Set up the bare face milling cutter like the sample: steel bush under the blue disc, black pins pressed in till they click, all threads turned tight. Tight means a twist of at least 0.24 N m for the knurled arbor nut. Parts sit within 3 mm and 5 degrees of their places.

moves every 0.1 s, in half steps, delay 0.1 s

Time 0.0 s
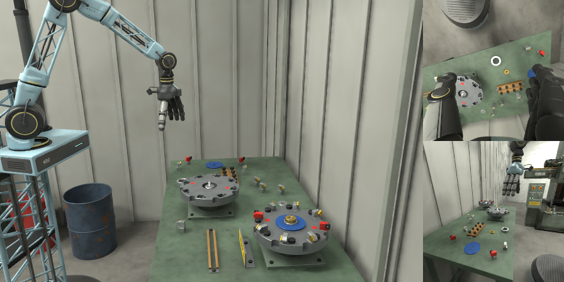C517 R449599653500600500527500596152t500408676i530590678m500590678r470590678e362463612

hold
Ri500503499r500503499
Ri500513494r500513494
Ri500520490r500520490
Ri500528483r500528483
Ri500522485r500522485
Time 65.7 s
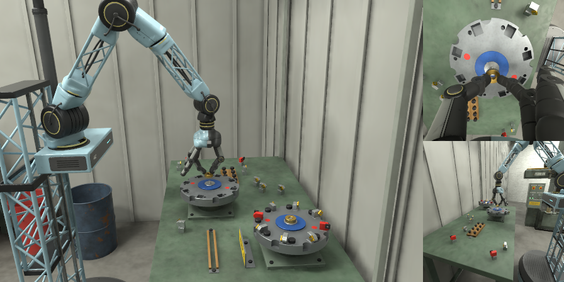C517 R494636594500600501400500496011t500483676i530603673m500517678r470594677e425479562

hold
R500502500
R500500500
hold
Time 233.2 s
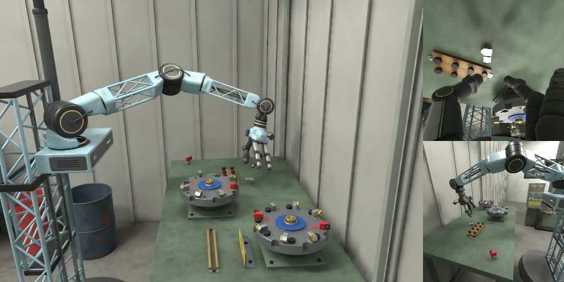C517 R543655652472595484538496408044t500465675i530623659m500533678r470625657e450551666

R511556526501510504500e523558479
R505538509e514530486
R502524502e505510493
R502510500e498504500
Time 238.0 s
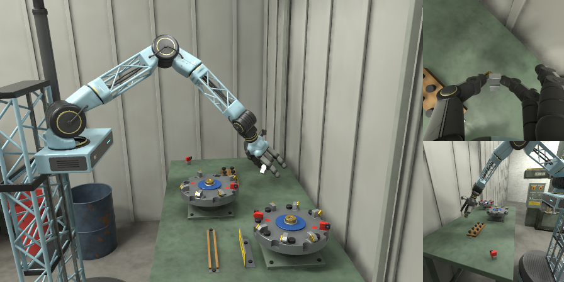C517 R559658649537587532571496429026t500473675i530595676m500523678r470595677e449519647

R515508490521484483500
R518508488521484483500
R515510490523484483500e535526450
R515512490523484483500
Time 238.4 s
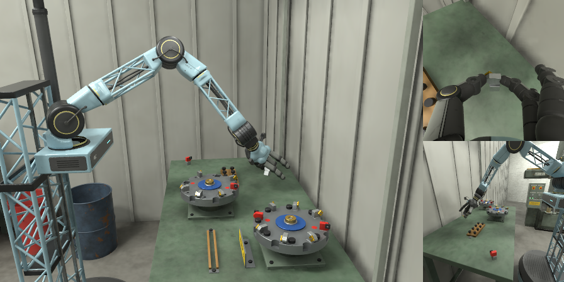C517 R563660647543576548578496437026t500474675i530595676m500523678r470595677e456519634

R515516490522484485500
R517516490522484487500
R513520492522486489500
R511520493517490490500
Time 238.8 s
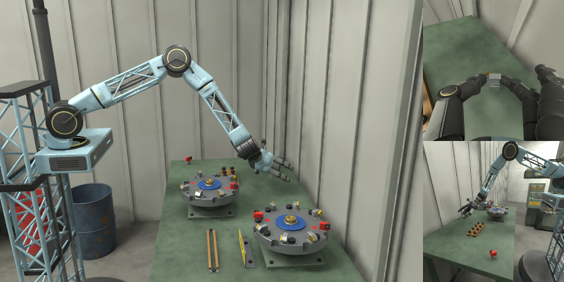C517 R566663646544563564584496446026t500474675i530595676m500523678r470595677e464528624

R507522495513492492500
R503520496509494495500
R500516498
R500510500
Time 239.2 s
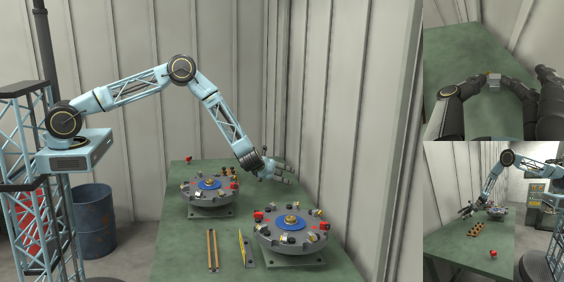C517 R567668645543556571586497450026t500474675i530595676m500523678r470595677e469536617

R500504500
R500502500
hold
hold
hold
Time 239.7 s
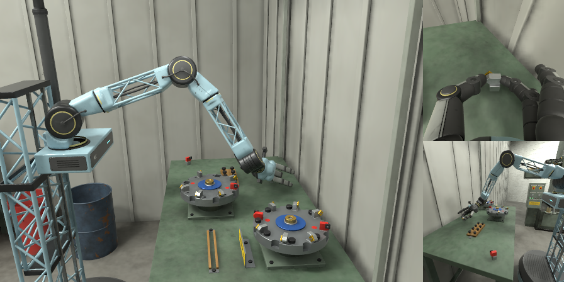C517 R568669645543555571586497450026t500474675i530595676m500523678r470595677e469538617

R500504498
R500508498
R498510500
R498510500
R500510500
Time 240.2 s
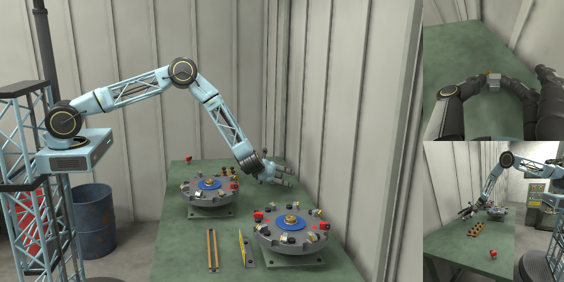C517 R568670645543555571586497450026t500474675i530595676m500523678r470595677e470539617

R500510500e503512505
R500508500e501508504
R500498500
hold
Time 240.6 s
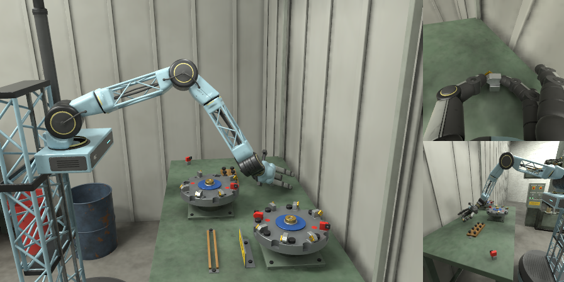C517 R568672645543555571586497450026t500474675i530595676m500523678r470595677e470541617

hold
hold
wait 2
R498500500t500525490m500462482
Rt500511497m500482494
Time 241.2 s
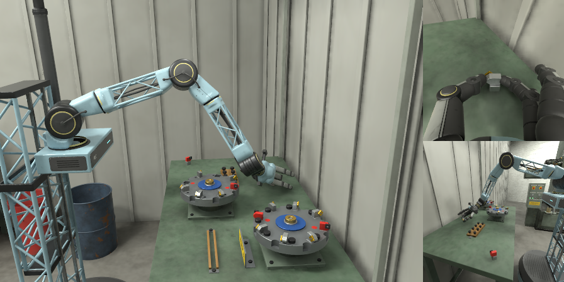C517 R568672645543555571586497450026t500474675i530595676m500523678r470595677e470541617

Rt500499500m500499500
R500500500m500501500
Rt500499500
hold
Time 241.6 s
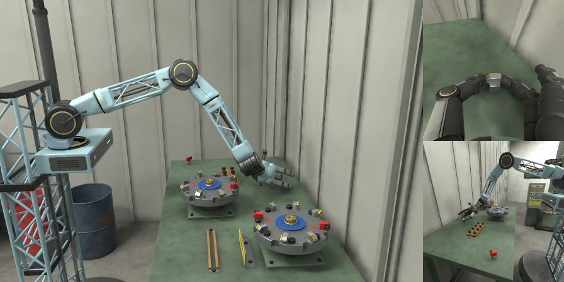C517 R567672645543555571586497450030t500472675i530595676m500525678r470595677e470540617

Rt500498500m500500499
Rt500494500i500505497m500505500r500506497
Rt500491500i500517491m500509499r500517491
Rt500493500i500522486m500508500r500517491
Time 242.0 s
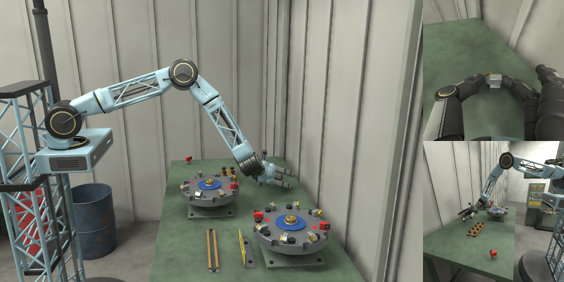C517 R567672645543555571586497450036t500469675i530597675m500528678r470597675e470541617

Rt500497500i500518488m500504500r500516490
Ri500514490r500511492
Rt500501500i500509493m500499500
Ri500506495r500505496
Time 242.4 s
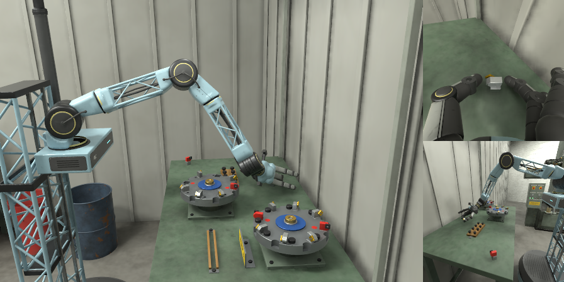C517 R567672645543555571586497450047t500464676i530620661m500534678r470616664e470541617

Rr500505496
Rr500505495
Rr500505495
Rr500505496
R500492500
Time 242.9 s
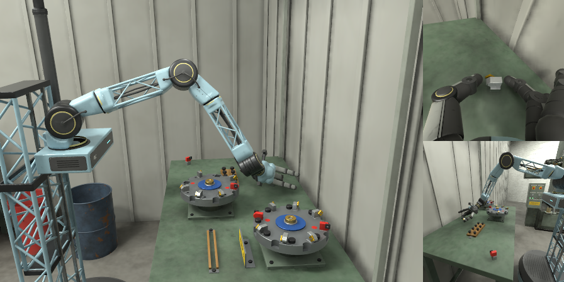C517 R567672645543555571586497450045t500465676i530624657m500533678r470620661e470541617

R500480500r500504496
R500462500496500501500m500499500
R500448500487500506500t500506499i500498502m500491498r500497502
R499444504474500515500t500501500i500501500m500498500r500501500
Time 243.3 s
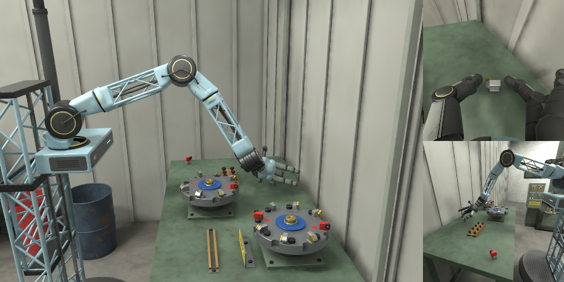C517 R568667645543557570586497450045t500465676i530624657m500533678r470624657e469537617

R499448506459500521500t500504500i500499501m500494499r500500501e453442576
R501458506450500524500t500500501i500501499m500503501r500502499e451462596
R503468506446500523500e455488605
R505478505444500525500i500503497e461518610
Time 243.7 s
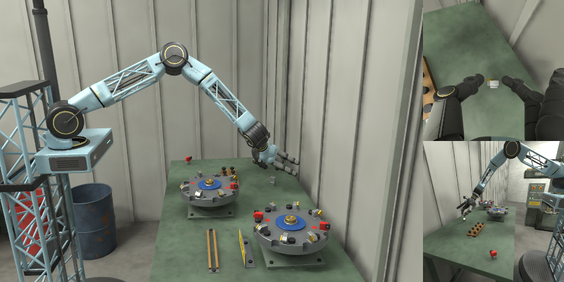C517 R567657645531584546587494452039t500467676i530622659m500530678r470624657e458525636

R505486507442500524500e466550612
R503496508444500523500e476574604
R503504508447502521500
R501516506457502516500i500504496
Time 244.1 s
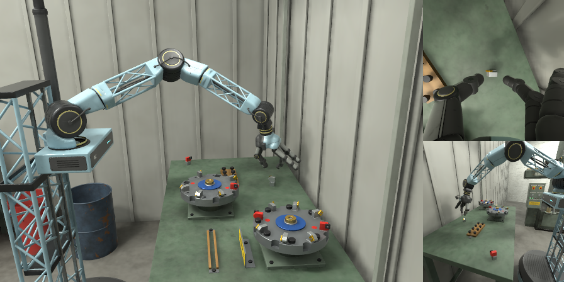C517 R568655645517598514589492454040t500467676i530622659m500531678r470625657e454534652

R501528504470500512500
R500530500483500506500
R500524500
R500512500
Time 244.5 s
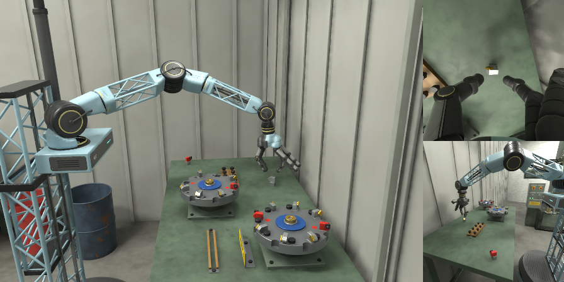C517 R568661645509599496589490455041t500467676i530622659m500531678r470625657e454548660

R500504500
hold
hold
hold
R500512498500498502500
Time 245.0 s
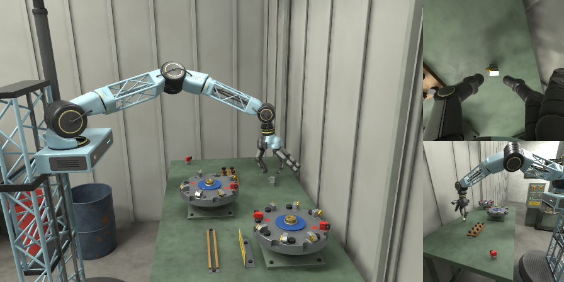C517 R568662646510599496589489456041t500467676i530622659m500531678r470625657e454549661

R500524498
R503534496
R500536498500498500500t500502500i500503498m500499500
R500532498t500506500m500495500
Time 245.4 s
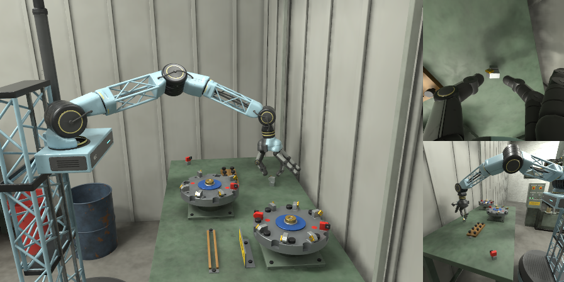C517 R568666645509600495589490456041t500467676i530622659m500531678r470625657e455552660

R500524500
R500514500t500506500m500495500
R500508500t500506500m500495500
Rt500501500m500499500
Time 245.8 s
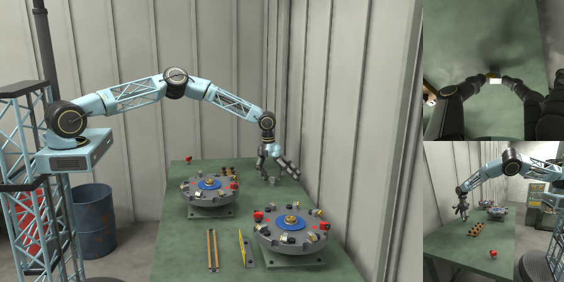C517 R568671645509600496590490457031t500472676i530624657m500527678r470625657e456555659

Rt500508497i500497503m500486496r500498501
Rt500516493i500493506m500472489r500495505
Rt500523490i500493506m500464483r500493506
R498498500i500492506m500465484r500492506
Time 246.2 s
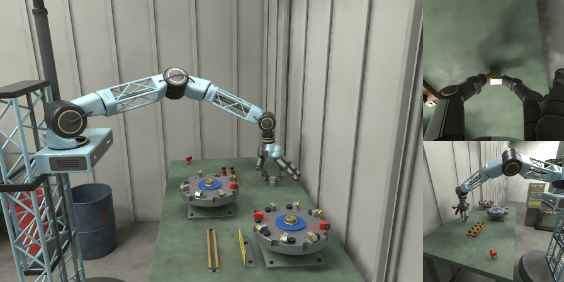C517 R568672645509600496590490457027t500475676i530622659m500525678r470622659e456555659

R500490500t500523491i500492506m500464484r500492506e497502506
R500478500i500492506r500492506
R492464497500504500500i500492505r500492505
R485450492500510500500i500492505r500492505
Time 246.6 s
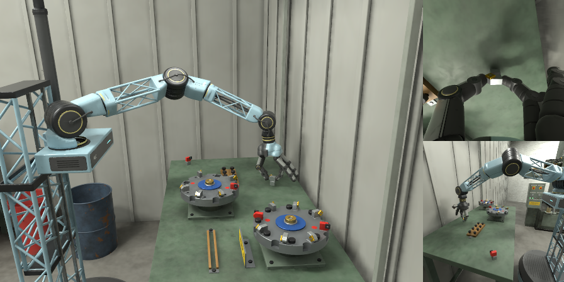C517 R568670645509600496590490457026t500475675i530612667m500525678r470613666e456555660

R473440488500518500500i500492505r500492505
R464440485500524500500i500492505r500492505
R452442481500530500500i500493504r500492504
R445446476500534502500e458450529
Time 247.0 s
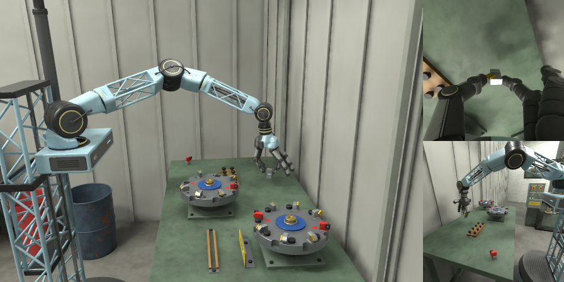C517 R563659643509599495584490446026t500475675i530603673m500525678r470603673e451544663

R443450476500536502500e458456529
R443458476500538502500i500498501r500496501e460460525
R443460476500538502500e461462523
R441464474500538502500e463466521
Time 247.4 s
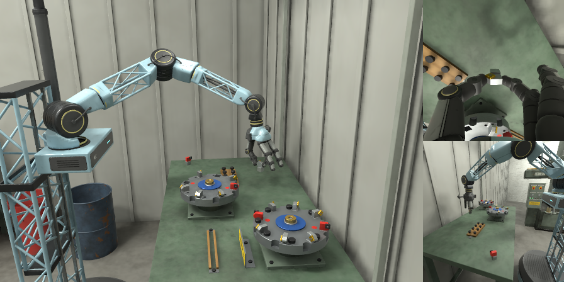C517 R551648638507600493567490426026t500475675i530599675m500525678r470597675e442534669

R443466476500538500500e463470521
R443470476500538502500e463474521
R443472476500536502500e465476519
R443474476500536502500e465476517
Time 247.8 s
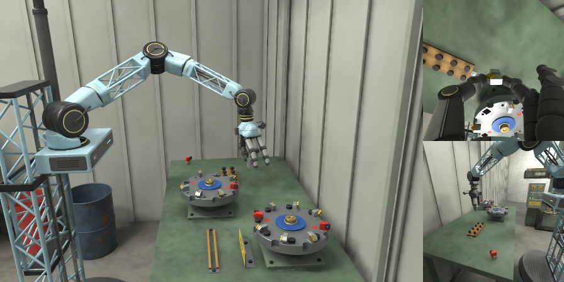C517 R538641633505600492543491410026t500475675i530598676m500525678r470594676e433526673

R443474476500538502500e465480517
R443478476500538502500
R443482476500536502500
R443484476500536502500
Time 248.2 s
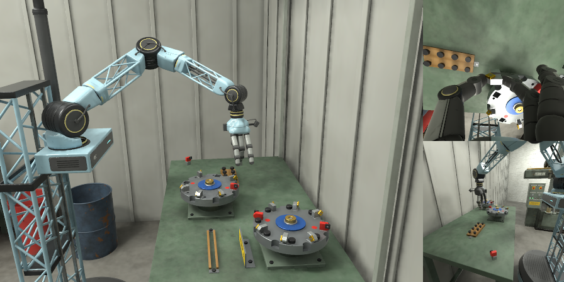C517 R524635627502600491513491401026t500475675i530598676m500525678r470594676e424520677

R443486476500538502500e471492518
R443492476498538502500
R447498477498534502500
R449504477500532502500
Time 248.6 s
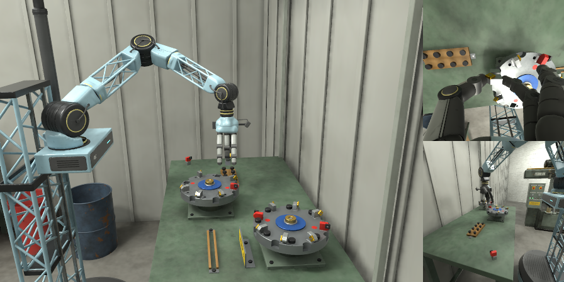C517 R512633622499600490485490402026t500475675i530598676m500525678r470594676e418518681

R456514480500528502500
R468524486500522502500
R483530494500512502500e505520511
R492532497500504500500e507522509
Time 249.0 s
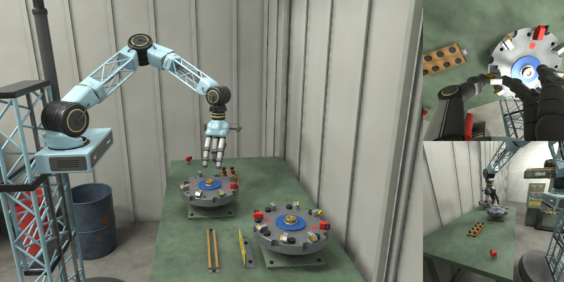C517 R504636618497600491468490406026t500475675i530598676m500525678r470594676e417518682

R498526500
R500514500
hold
hold
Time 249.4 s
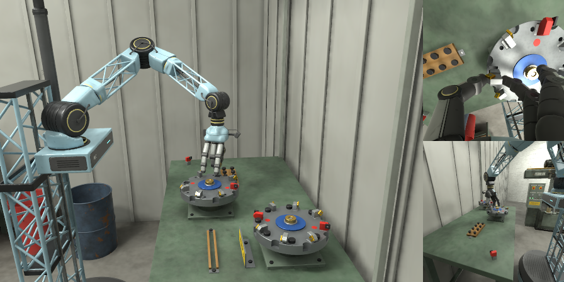C517 R503642618497600491466490406026t500475675i530598676m500525678r470594676e418521683

hold
R500502500
R502506500498500502500
R504508503
R502508502
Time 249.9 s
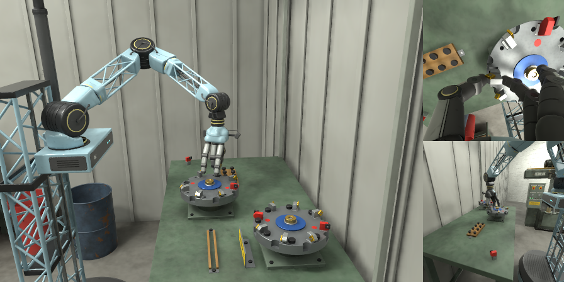C517 R503642618496599490466490406026t500475675i530598676m500525678r470594676e418522683

R500508500
R500510498
R500510498
R500510500
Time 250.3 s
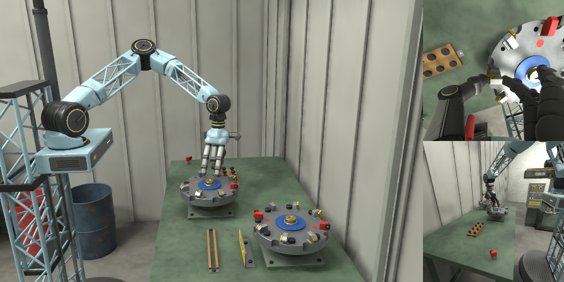C517 R503645618496599490466489407026t500475675i530598676m500525678r470594676e419524684

R500510500
R500510500
R500510500
R500510500
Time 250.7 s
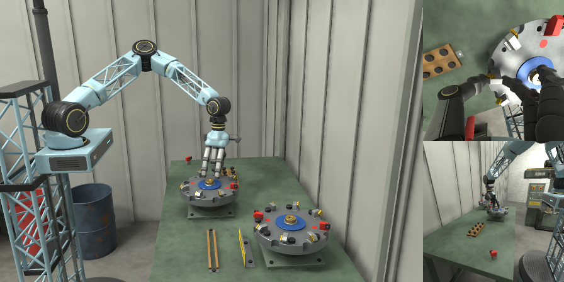C517 R503647618496599490466489407026t500475675i530598676m500525678r470594676e420525684

R500510498
R500510498
R498510500
R498506500
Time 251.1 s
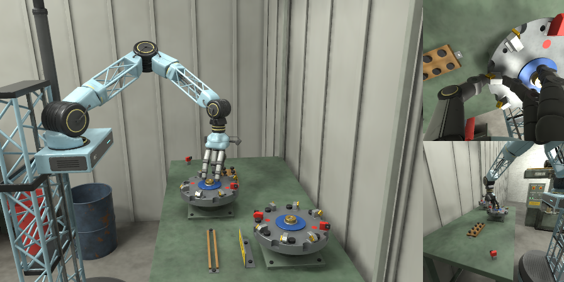C517 R503650618496599490466489407026t500475675i530598676m500525678r470594676e421526684

hold
R500500500
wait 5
Rt500512496m500479492
R500498500t500501500m500498500
Rt500499500m500501500
hold
Rt500500499
Rt500499500m500500499
Rt500496500i500502499m500503500r500502499
Rt500496500m500503500
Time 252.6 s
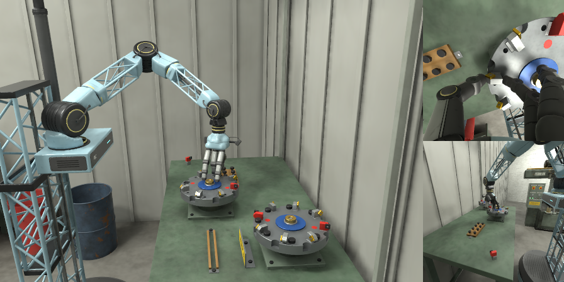C517 R503650618496599490466489407032t500473675i530598676m500528678r470594676e421526684

R498496498
R498486500i500512493m500501500r500513494
R498474500t500498500i500516490m500501500r500516491
R497456504500496500500t500498500i500519487r500520488
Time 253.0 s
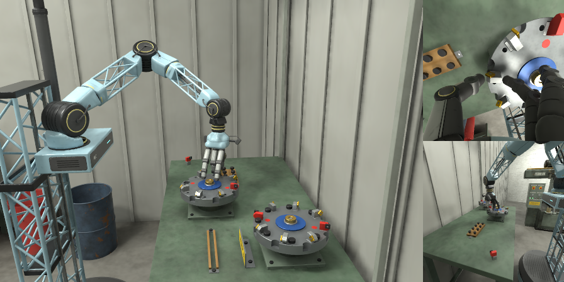C517 R503648618496599490466489407038t500469676i530605672m500530678r470602673e421525683

R494442511500490500500i500513490r500517488
R485442534500476500500i500510492r500513491e453458506
R474454561502458498500i500506495r500508494e436454511
R464470586502440498500e426450510
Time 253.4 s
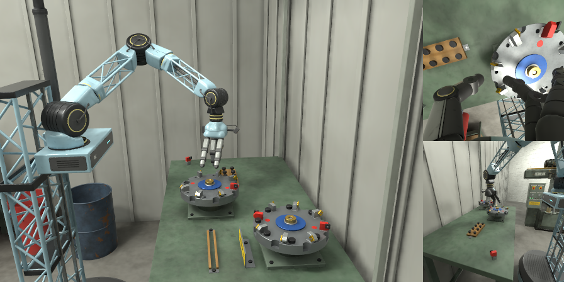C517 R501637624498599490479490403040t500467676i530622660m500531678r470622659e414517683

R458482601502428500500i500502498r500501499e423446506
R455494609502422500500e425450502
R454502615504420501500e432456499
R452508617504420503500r500502498e442462494
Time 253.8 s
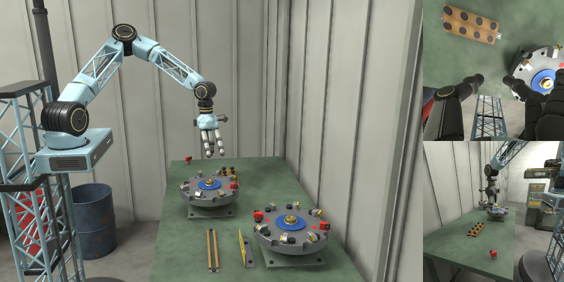C517 R492634646503600492533492406040t500467676i530624657m500531678r470623659e397506685

R452514617504420503500r500503497e453468492
R454520615504418503500e463474493
R454522613502418502500e471480494
R456526613502420502500e478488497
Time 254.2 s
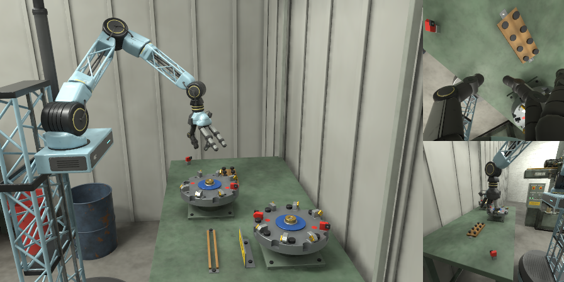C517 R482637672504600496582494443040t500467676i530624657m500531678r470622659e386499684

R456528615502422502500e486494500
R454532613501422504500e491502505
R457534611501422504500e497510510
R459540605501424504500e500518514
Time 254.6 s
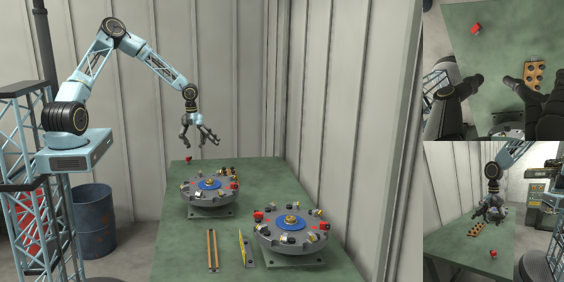C517 R472644697503600499600497500040t500467676i530624657m500531678r470622659e382498685

R460542602501430504500e504522517
R466542586502440502500e506526519
R472540569500450502500e508526517
R481540548500466502500e512526516
